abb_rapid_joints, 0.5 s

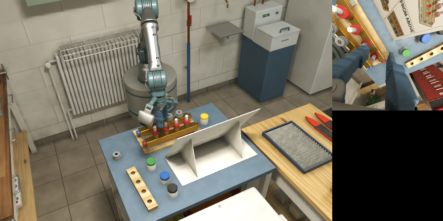R joints 16 27 99 0 55 120, 559 -151 1059, -1 0 -100, 71 -71 -1, 45. Torso joints 226. Base. Camera 1544 -494 1973, -73 28 -63, 39 92 -5
MoveAbsJ [15.6,27.1,98.5,-0.4,54.6,119.5], vmax, fine, tool0;
g_MoveTo 45.5;
Set_torso [226.1];
Set_base [0.0,0.0,0.0];

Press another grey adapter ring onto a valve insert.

MoveAbsJ [15.4,27.0,98.6,-0.6,54.6,119.8], vmax, fine, tool0;
Set_base [0.0,-43.0,0.0];
